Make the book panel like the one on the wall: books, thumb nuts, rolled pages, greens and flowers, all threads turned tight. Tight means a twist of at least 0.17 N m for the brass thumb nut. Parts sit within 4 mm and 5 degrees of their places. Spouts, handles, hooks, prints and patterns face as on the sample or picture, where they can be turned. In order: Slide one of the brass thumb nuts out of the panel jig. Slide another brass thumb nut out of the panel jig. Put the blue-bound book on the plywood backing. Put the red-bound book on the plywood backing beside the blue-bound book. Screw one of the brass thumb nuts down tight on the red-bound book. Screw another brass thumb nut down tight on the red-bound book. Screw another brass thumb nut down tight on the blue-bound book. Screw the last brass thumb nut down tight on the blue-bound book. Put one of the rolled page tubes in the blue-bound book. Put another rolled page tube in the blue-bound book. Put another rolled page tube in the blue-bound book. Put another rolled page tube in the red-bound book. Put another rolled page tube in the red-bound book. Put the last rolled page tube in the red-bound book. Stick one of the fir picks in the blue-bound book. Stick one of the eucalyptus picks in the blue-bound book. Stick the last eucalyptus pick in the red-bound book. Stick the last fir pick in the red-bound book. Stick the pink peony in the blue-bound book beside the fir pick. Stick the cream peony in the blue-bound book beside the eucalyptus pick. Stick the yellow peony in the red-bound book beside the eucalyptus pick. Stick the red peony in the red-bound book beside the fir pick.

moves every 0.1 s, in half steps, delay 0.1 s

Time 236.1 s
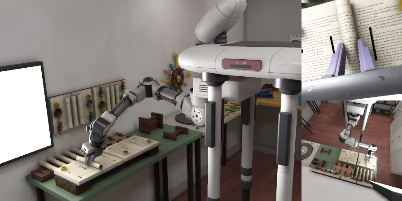C514 R417664596462587531565501576022e491585647

hold
hold
hold
R500500500
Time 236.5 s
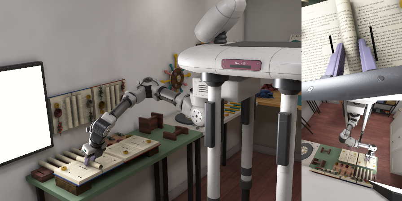C514 R417666596462587531564501576025e491586647

R500486500
R500464500
R488446510
R467438529
R436450542500500500506e500482494
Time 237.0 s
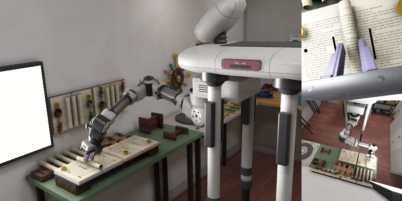C514 R416658597462587531565501576025e493582648

R404470542e480496480
R383490532
R373502524
R372508520
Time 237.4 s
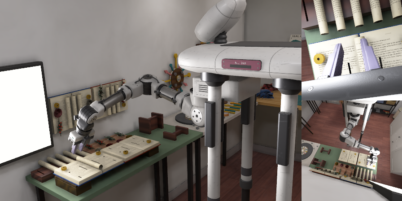C514 R399653604462587531565501576031e489582644

R377510519e437540433
R392508516e446534433
R417506510e458524441
R448504507
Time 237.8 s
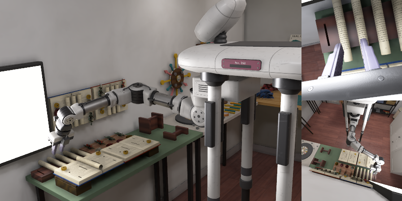C514 R373654608462587532564500576031e475591628

hold
R494502500
R500500500500500500500
hold
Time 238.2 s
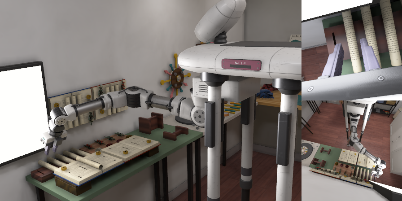C514 R368655609462587532564500577031e474592626

hold
R494518502
R485538507
R478560511
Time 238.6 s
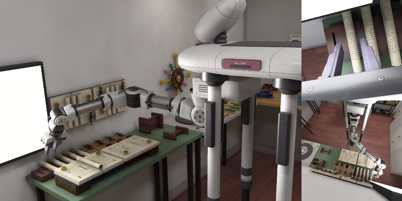C514 R368655609462587532564500577031e473593626

R475568511
R482562507
R491550505
R497538503e496516495
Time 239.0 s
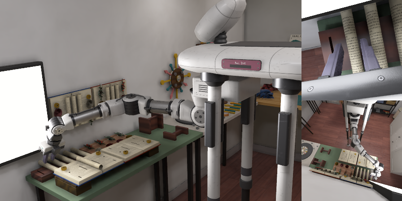C514 R364668611462587532564500577031e471601622

R500534500500498500497e496512495
R499522498
R500510500
hold
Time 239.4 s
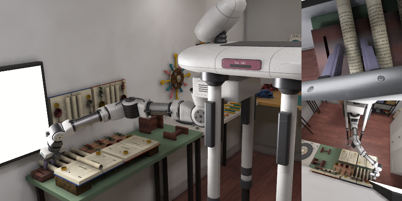C514 R364675611462587532564500577031e470604621

R500498500500500500497
hold
R500500500500500500497
hold
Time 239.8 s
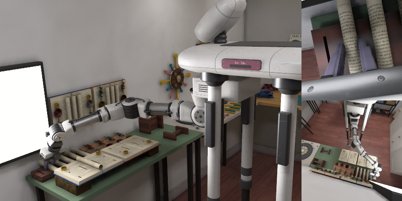C514 R363675611462587532564500577023e470604621

R500500500500500500497
hold
R500498500
R500486500
R500470500
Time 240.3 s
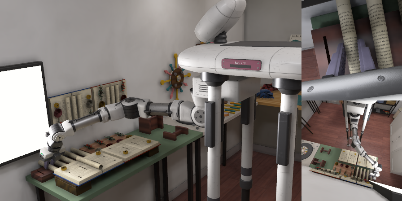C514 R363675611462587532564500577022e470604621

R502452499
R509444495499500498500
R533446471494500492500e509460516
R562458450487500485500e518458527
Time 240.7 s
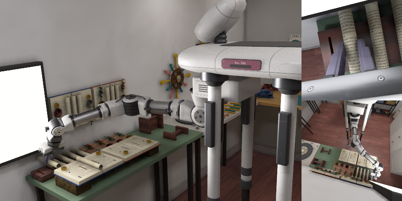C514 R364667611462587531564500577022e471600622

R586470437488500486500
R600478441492502491500
R611482448499502498500
R617484455505502506500e547456555
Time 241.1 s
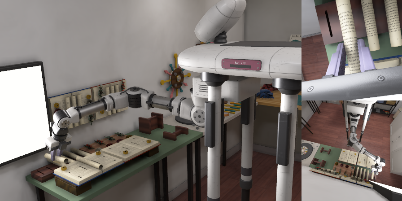C514 R379659600469592525564500577022e476593630

R620486458508500509500e545454546
R615488462508500509500e537460534
R590490470506500508500e527470522
R564494480504502505500
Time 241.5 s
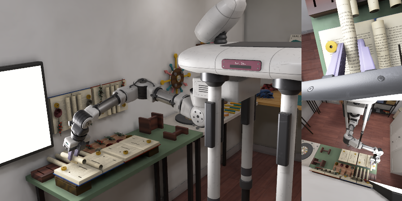C514 R402656592464589529564501577022e484584640

R535498489503502500500
hold
hold
hold
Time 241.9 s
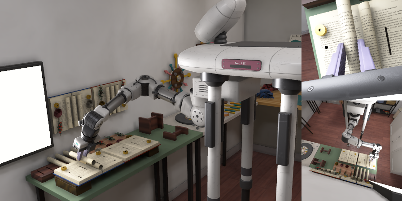C514 R411655589463587531565500576022e487582641

hold
R500516500
R498530501500498500500
R498536501
R500530500
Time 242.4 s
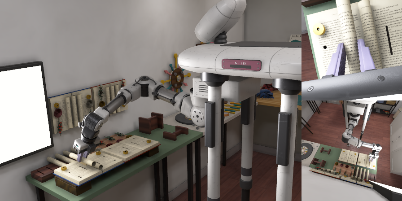C514 R411658589463587531564500576022e486583641

R500524497
R499520498
R500520500
R500520500
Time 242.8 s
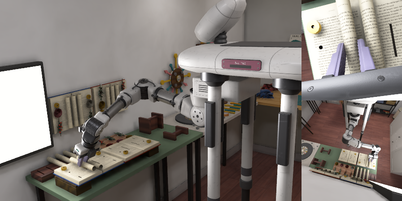C514 R411663589462587531564500577022e485586641

R500516500
hold
hold
R500508500499500498503
hold
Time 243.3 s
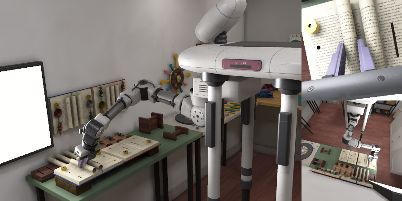C514 R411665589462587531564500577022e485587641

hold
hold
hold
hold
R498490501
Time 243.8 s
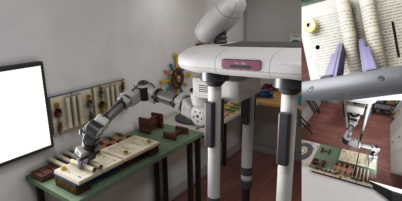C514 R411666589463588531564500577025e485588641

R500470500e504478499
R491450508e507468499
R476440521
R451450542500500500506
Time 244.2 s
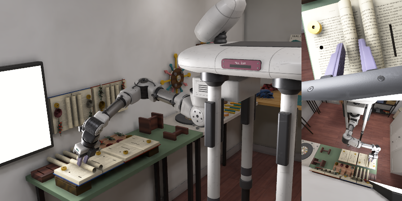C514 R410660589463588531564500577025e486584641

R430466560
R416486571e495510497
R410498577e488518492
R411506578501500502500e485522489
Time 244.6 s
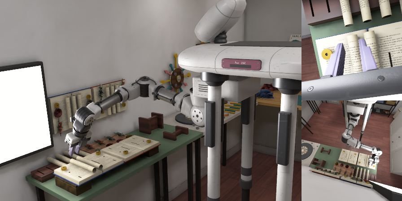C514 R398653600463588531564500577031e486584641

R415508575e481524484
R428508564
R445506547
R465504527
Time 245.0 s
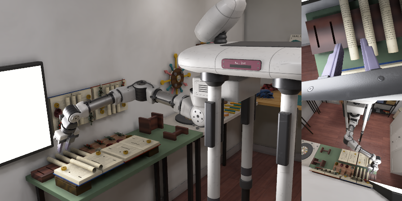C514 R381654615463587531564500577031e482588638

R483502511
hold
hold
R494518502
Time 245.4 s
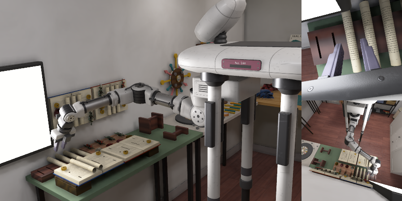C514 R376655618462587532564500577031e481590637

R485538507
R478560508
R475566508e486538483
R481560508e491530487
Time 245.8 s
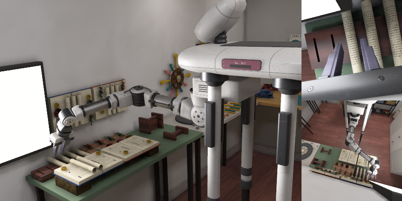C514 R374661619462587532564500577031e479595635

R488548505500498503500
R497540503
R500536500500500500497
R500522500500500500496
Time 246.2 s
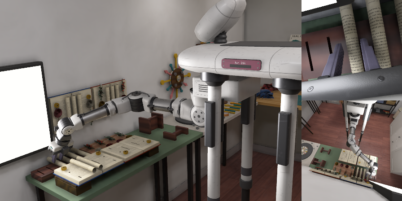C514 R371672620461587531563501577031e477600633

hold
hold
hold
R500500500500500500497
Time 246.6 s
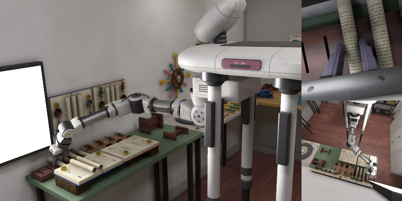C514 R371675620461587531563501577027e477602633

hold
R500500500500500500497
hold
hold
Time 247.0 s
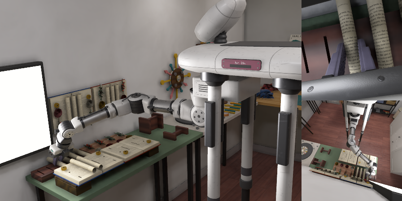C514 R371675620461587531563501577022e477602633

R500496500
R500484500
R500468500
R503450497
R512438490497500497500e504462505
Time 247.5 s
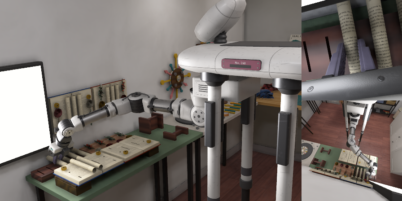C514 R371672620461587531563501577022e477601634

R541446465491500489500e514458514
R570456443486500483500e521460522
R591454441488500486500e531458534
R602442453e546448545
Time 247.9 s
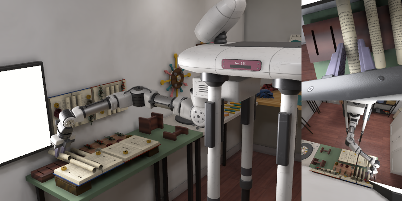C514 R379661615466590527564501577023e480593636

R620454458502500499500e558450553
R630474471507500505500e565456555
R632502479508502506500e568462552
R626512482508502509500e559470542
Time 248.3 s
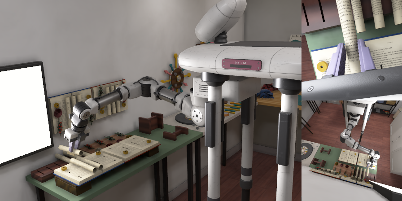C514 R401652607467590527564501577022e491583646

R602516484506502508497e543482529
R572516489504500505496
R537512494501500502508
hold
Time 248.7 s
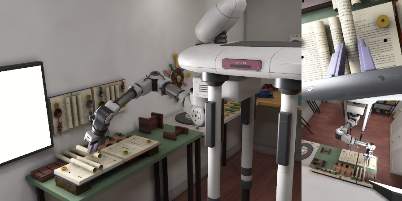C514 R421654604462587531564501576022e500579653

hold
hold
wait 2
R512498490
R523494481500500497500
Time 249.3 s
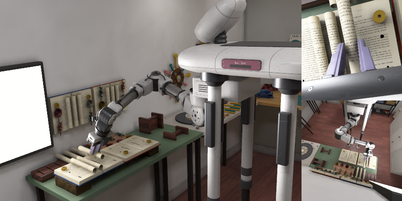C514 R423655604462587531564501577022e501579653

R528490474499500496500
R525490476
R517494486
hold
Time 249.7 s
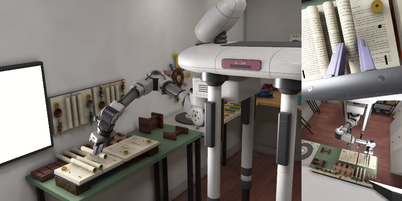C514 R428653599464588530564500576022e501578653

hold
hold
R500516500
R500532500499502498500
R499536498e489514496
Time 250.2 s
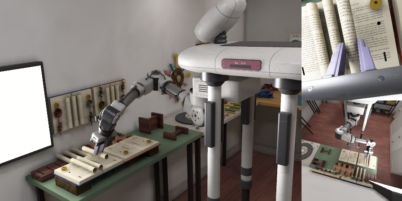C514 R429654599464588530564500576022e501578653

R499528498
R500522500
R502522499
R500522500
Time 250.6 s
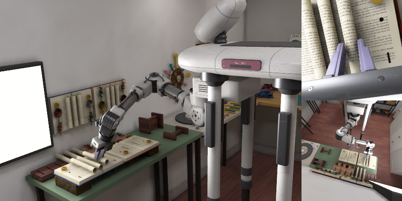C514 R429660598465589530565500576022e499581652

R498520501
hold
R500514500
hold
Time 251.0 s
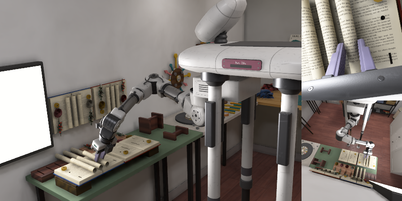C514 R429662598464588531565500576023e498583652

R500512500
hold
R500500500497500497500
R500482500494500492500
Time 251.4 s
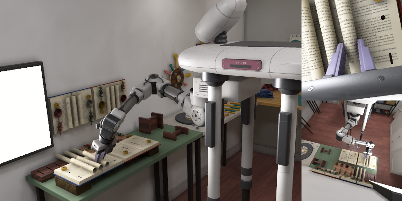C514 R429663598464588531565500576022e498583652

R500464500492500491500
R498450501492500491500
R500460500495498494500e513478502
R498480501
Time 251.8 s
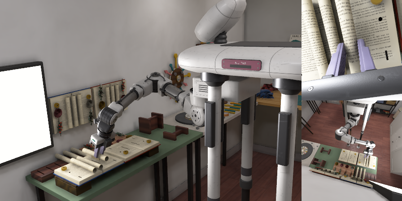C514 R429656598470592526565500576022e500581653

R500494500499500498500
hold
hold
R500518500501500502500
